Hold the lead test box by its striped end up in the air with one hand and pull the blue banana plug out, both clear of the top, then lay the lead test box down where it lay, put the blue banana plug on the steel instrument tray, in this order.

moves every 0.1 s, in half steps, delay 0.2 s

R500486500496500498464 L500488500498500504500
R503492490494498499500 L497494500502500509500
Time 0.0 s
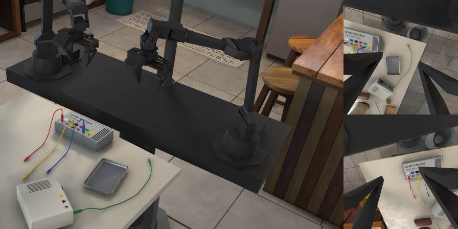C533 R440696607499600501588501452066 L501685561501600500588499452066

R507502477492496499500 L493504500504502515500
R514516459488494501500 L483520501509502526500
R521528441484490502500 L472532499512504536500
R525536433480490503500 L462542499516504543500
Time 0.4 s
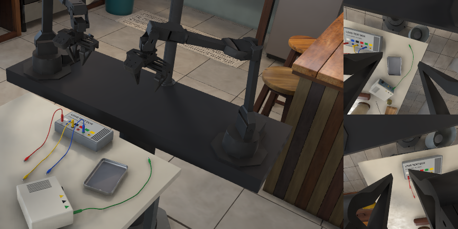C533 R440697606499600500588501453030 L499687561499600502587502451066

R527538429477488503500 L457548500515504546500
R529540430477488503500 L456550501516504548500
R529540430477488503500 L457548503516502548500
R529540430478488504500 L455554504518502547500
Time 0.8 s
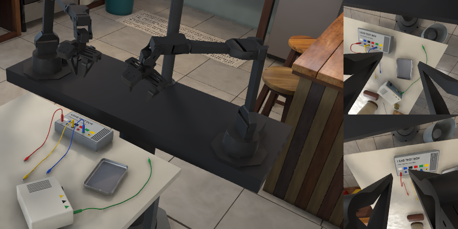C533 R443704596496600492591500458030 L493697561480597510584522450066

R528538428477488503500 L454562505521502544500
R528538428477488503500 L452568506521502544500
R527540429477488503500 L452572506523502543500
R526542432478488504500 L452576506522500541500
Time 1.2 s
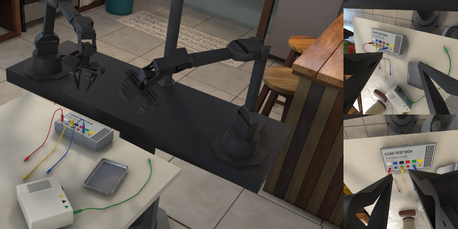C533 R447713586494598482593499463030 L486709562459589521574546450066

R526544435478488504500 L455574507523500540500
R525548438478488504500 L456570508524498542500
R523554445480488503500 L460570510524498542500
R519552455481488502500 L466560508524496537500
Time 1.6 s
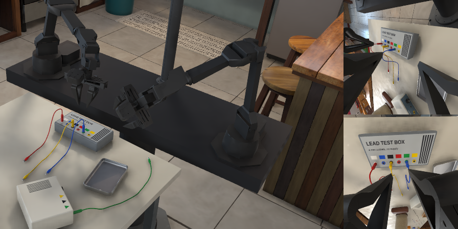C533 R450723576492596472595499469030 L479721563442575532559566453066

R514544472486492501500 L475544507521494527500
R509530486490494500500 L482526503516492518500
L491510502510494510500
hold
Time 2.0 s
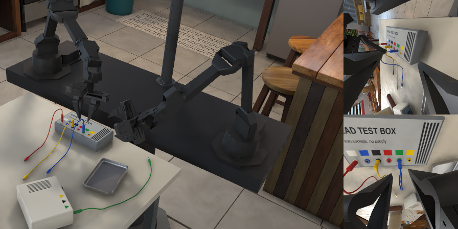C533 R452732570492593464597498474030 L474732565429559540544580460066

hold
R503494498 L499494498
R500506493496500501500
R497522490497500502500
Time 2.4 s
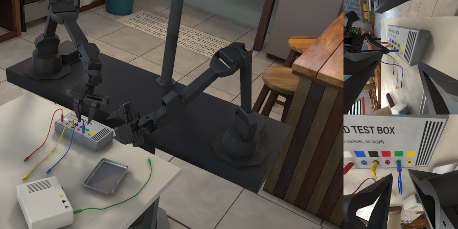C533 R452734570493593463597498475030 L473733566427556540543583463066

R497534490
R500538493
R501526494
hold
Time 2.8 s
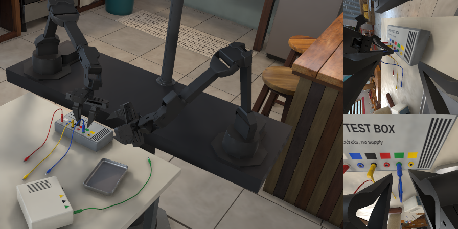C533 R452738569491593463597499475030 L473733566427556540543583463066

hold
hold
R500492497497500500470
hold
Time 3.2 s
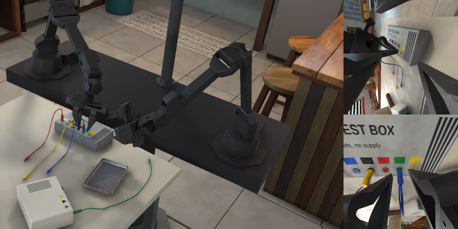C533 R452742569491593463597499475030 L473733566427556540543583463066

hold
hold
R500486497496500498500 L498494497
R500466500490500493500 L493494498501500504500
R501440504480498487500 L490496497502500506500
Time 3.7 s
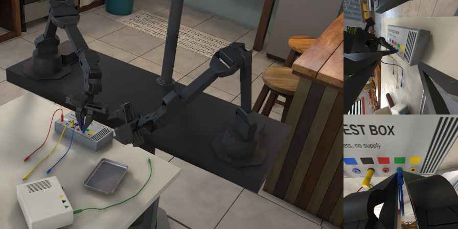C533 R452742569491593463597499475007 L473733566427556540543583464066

R499420511473498481500 L482496496504500509500
R498404514467498477500 L476496495506500511500
R497402512465500477500 L474492492506500511500
R497410510467498480500 L477486493503500510500
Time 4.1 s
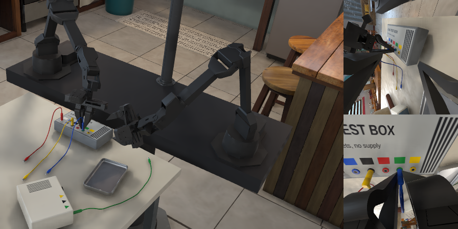C533 R451739571495590458597494475007 L473734566427554541542584464066

R501424504473498485500 L481484492
L485484494500500507500
hold
hold
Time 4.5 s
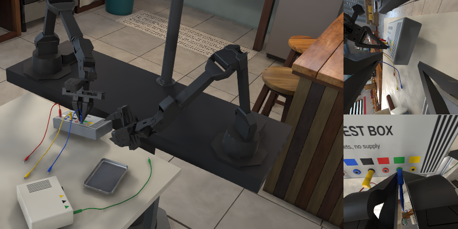C533 R450734573502585448596483476007 L471735566425551543539585466066

hold
hold
hold
hold
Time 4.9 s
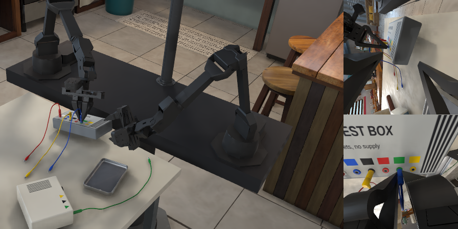C533 R450734573502585447596483476007 L470735566425551543539586467066

hold
R508446494 L473504513504498512500
L453520531507498520500
L431528548510498523500
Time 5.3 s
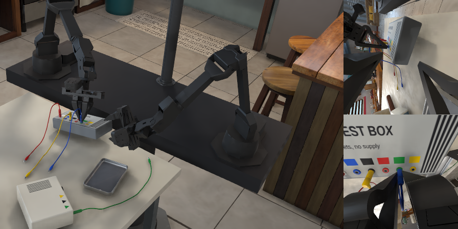C533 R450734573502585447596483476007 L470735566425550543538586467066

L421520555511500521500
R508446494488498491500 L424506548512500519500
R506444495487498490500 L437494536512502519460
R504442495487500487500 L459486519511502517460
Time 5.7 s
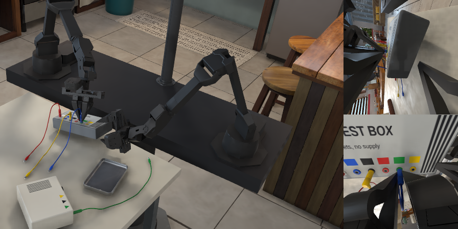C533 R450734573502585447596483476007 L462741572421542545531590471066

R499440496486500485500 L476476505509502518460
R500438497487498483500 L483456501508502514490
R498438497487498480500 L482436496507500512490
R496444485495500486500 L481424489508500514490
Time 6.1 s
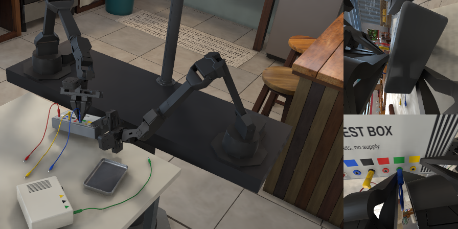C533 R449733574504584447595481476007 L456742575419534547524594475043

R497446472501504494500 L482412476512500519500
R495428454505506504500 L480392457514502525500
R493416438507508510500 L476378443513502527500
R493414435509506511500 L476376435512500526500
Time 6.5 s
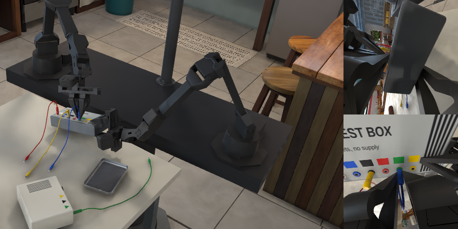C533 R447730573507585448595478477007 L456738575419530550523595480042

R495418444507504510500 L477380440508500524500
R498438461504504505500 L482396456
R501456479
hold
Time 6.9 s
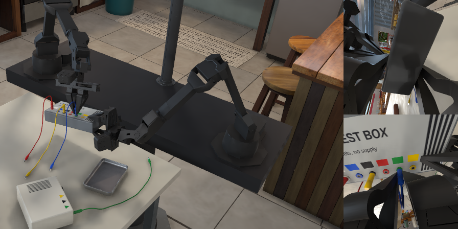C533 R445720564499588453595486473007 L454729567418521553517598488041

hold
hold
hold
hold
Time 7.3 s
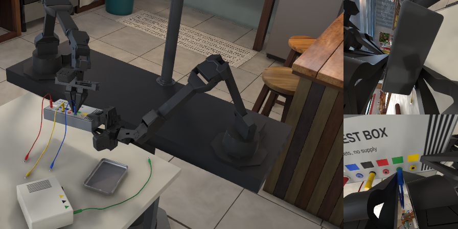C533 R445718563498589454595488472007 L453727566418520553516598489041

R505472494496504498500 L491456492498498514500
R504464495496510498500 L492476496500498513500
R502456496496514498500 L494492495500498510500
R504450499496518498500 L498508494
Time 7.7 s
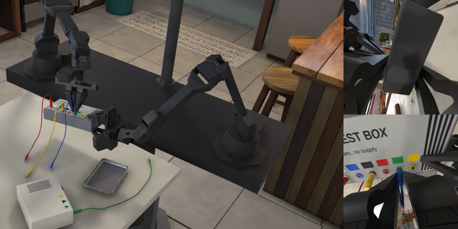C533 R445718563498589454595488471007 L453727566418519553516598489041

R504438499496520498500 L501518492501498504500
R504420499493520498500 L505522486
R504402499490520497500 L505522484
R502394499489518499500
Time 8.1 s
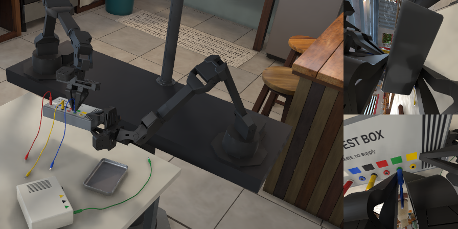C533 R445717564492590458592490461008 L453727567417515554510599488041

R500418503492514499500
R500442500493508498500
R502462499
hold
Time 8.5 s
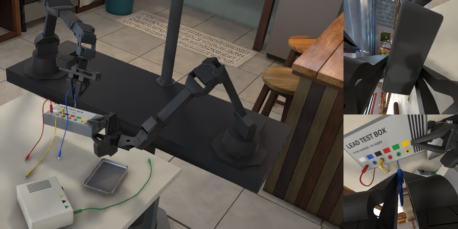C533 R445706564487589457587490453008 L454732565417518553514598489041

hold
hold
hold
L494488512498508491500
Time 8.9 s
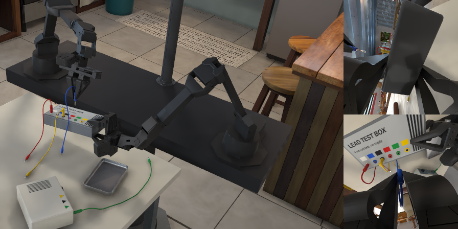C533 R445705564487589457587489452008 L454732565417518553514598489041

L491498527497514477500
L486506541496522465500
L482506546494524466500
L484502538493518478500
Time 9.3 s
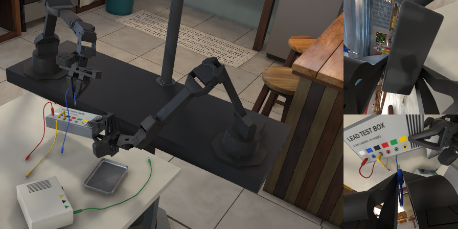C533 R445705564487589457587489452008 L454735567421526556524596489041

L485496524494508492525
L487486510489492509500
L488480501484480515500
L490486503478482507500
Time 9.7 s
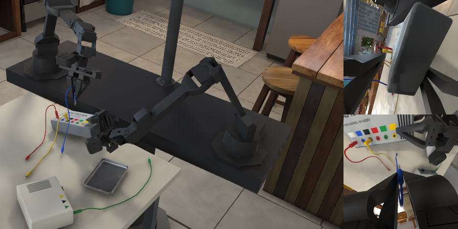C533 R445705564487589457587489452008 L454739573432539562537591484066

L486478505478488497500
L486486501476494488500
L494498495478498484500
L507494482479500486500
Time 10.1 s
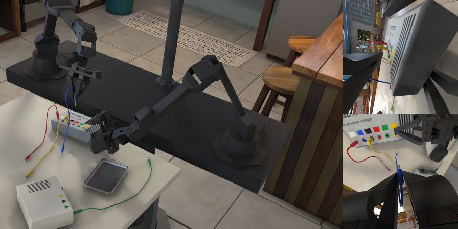C533 R445705564487589457587489452008 L453744573428546551541589478066

L524484472481500489500
L544470456481500489500
L559466442481498489500
L549464445487496493500
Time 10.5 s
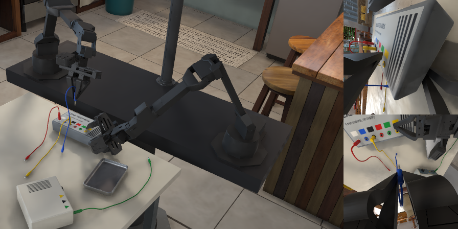C533 R445705564487589457587489452008 L456750572435560547552580470066

hold
L506462475494498505500
hold
hold
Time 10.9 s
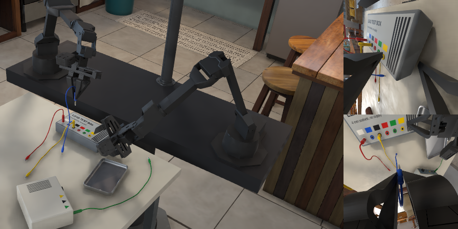C533 R445705564487589457587489452008 L464749565439567542558574466066

hold
hold
hold
R507482502488500501500 L492452493500498503500
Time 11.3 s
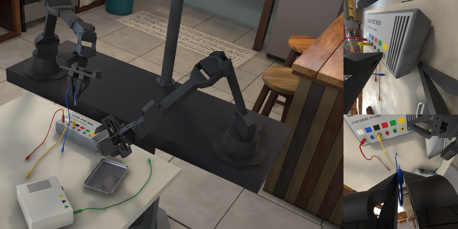C533 R445705564487589457587489452008 L465749565439567542558574466066

R516488505484498505500 L491438489499496498500
R532504508473496511500 L493422480501494489500
R547508509465494514500 L495410471501494484460
R556512505458492517500 L501408462501494479500
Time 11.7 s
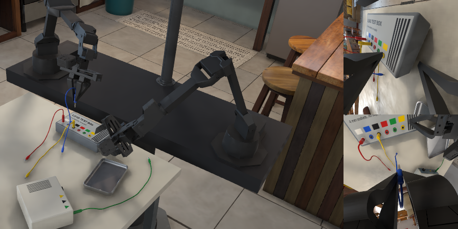C533 R445708564485588455587490452008 L465748565441569542562572468066

R558516501457492520500 L504412456499494476500
R558518493459492522500 L506420452499492473500
R557526489460494523500 L505430451501492472500
R559526485460494523500 L506434448503492470500
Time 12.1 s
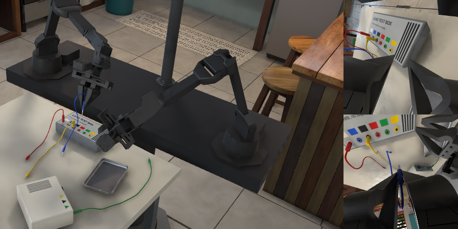C533 R454714565478576439589490455008 L467740561452577543575561474026

R563518480459494522500 L506440448504492469500
R564512479459494522500 L501450452506492468500
R563512474457496523500 L495456461504492469500
R562508473457496523500 L490468480503494475500
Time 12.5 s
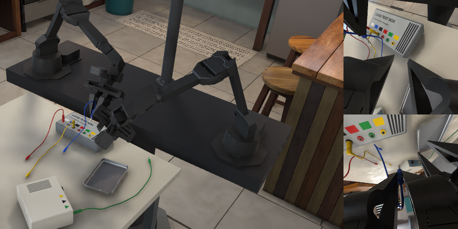C533 R462720563470559425591492458008 L469732554465583543587546481026

R559508472459498522500 L489482499501496482500
R550500477465498520500 L489488509
R539492482473498513500 L491488512499502498500
R526484488480498507500
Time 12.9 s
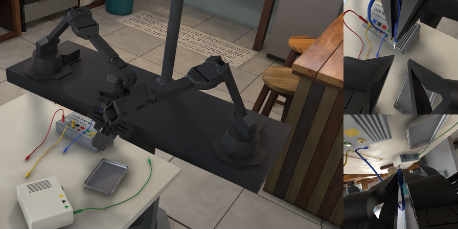C533 R471726559465538414592496461008 L468730550477587544594532486026

L492484503
hold
hold
hold
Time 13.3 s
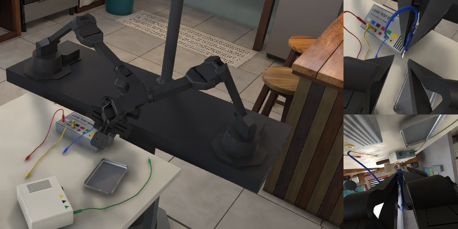C533 R475727558464529411593498462008 L468730552478587544594531485026

hold
hold
hold
hold
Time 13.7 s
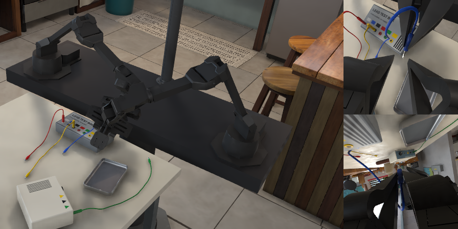C533 R475727558464529411593498462008 L468730552478587544594531485026

hold
hold
hold
hold
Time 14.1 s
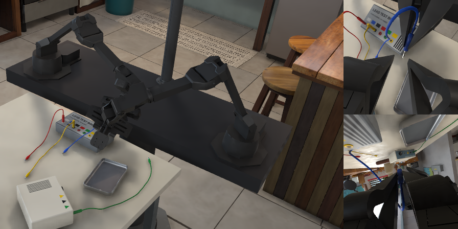C533 R475727558464529411593498462008 L468730552478587544594531485026

L496504511500500503500
L497522522501498502500
L498530527
L497522525
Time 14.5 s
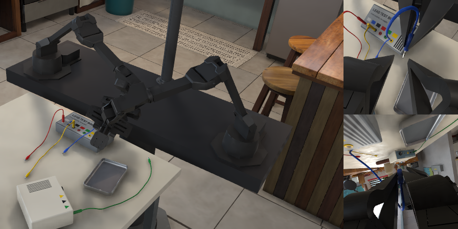C533 R475727558464529411593498462008 L468731552478587544594531486026

L495510516502502503500
hold
L496496505
L497494502500500503474
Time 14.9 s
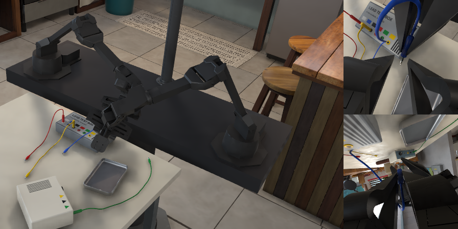C533 R475727558464529411593498462008 L468735555478587545594531486026

hold
L497492502
hold
hold
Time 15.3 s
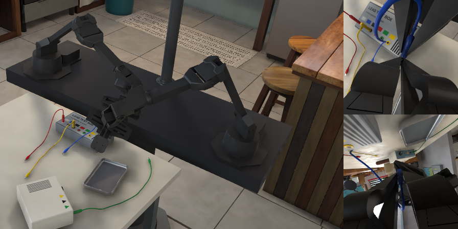C533 R475727558464529411592497462008 L468736555478586545594531486001

hold
R503476498496500498516
hold
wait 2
R505470504 L495488496498504504500
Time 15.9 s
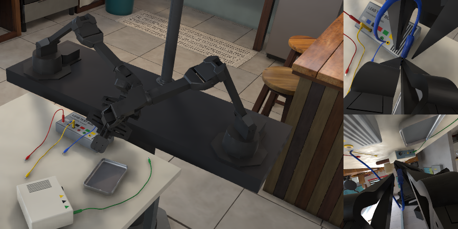C533 R475727558464529411592498462024 L468736555478586545594531486001

R509458518495500496500 L492484486492510506500
R513446540 L488482471484518509500
R521432567495500494500 L486482455479526511500
R523412586 L487484444474530512500
R516406593 L490486434473532513500
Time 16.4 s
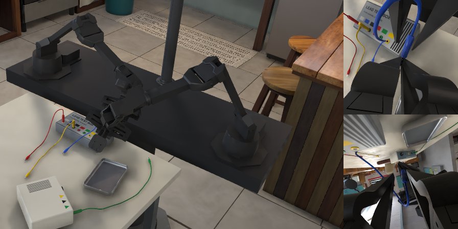C533 R475728561463529412592499462024 L468736553479588543592532479001

R499408591 L492486433473532513500
R480412583 L493486438471534512500
R468418570495502494500 L494486439471536512500
R466426554 L493488442471536512500
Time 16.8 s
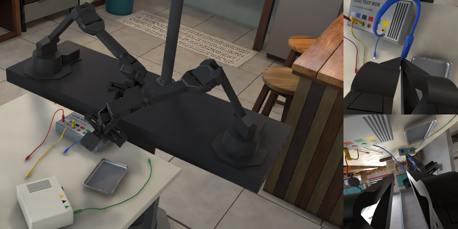C533 R478720575464529411593498462024 L467736545482592534585532458001

R472440536 L495490441473534513500
L499490440473534513500
L502490440471534515500
L506488442471534515500
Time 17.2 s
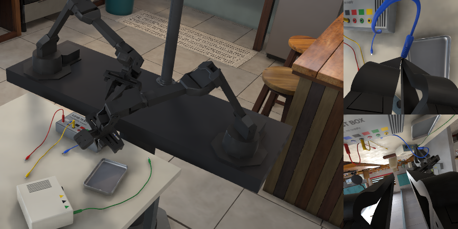C533 R473714583464529411592498462024 L467737537484596524572528437001

L509488446471534515500
L511486449471534515500
L508482451469534516500
L506480455469536519500
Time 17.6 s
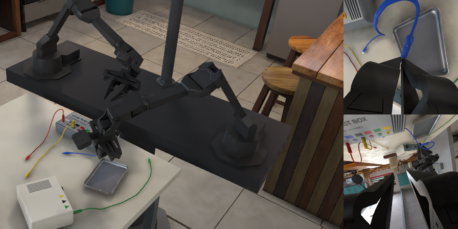C533 R472714584464529412592498462024 L469740529483598514556521420001

L503482465471532517500
L501484474477526515500
L497478482483516513500
L494470489
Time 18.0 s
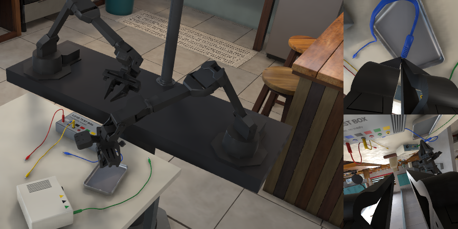C533 R472714584464529412592498462024 L471744523480598504538512408001

hold
hold
hold
hold
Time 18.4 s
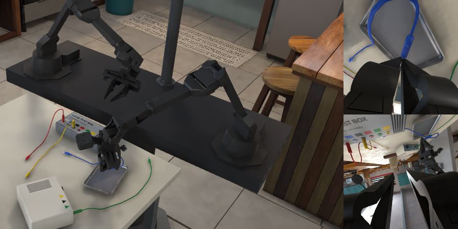C533 R472714584464529412592498462024 L471746522478598502533509406001

hold
hold
hold
hold
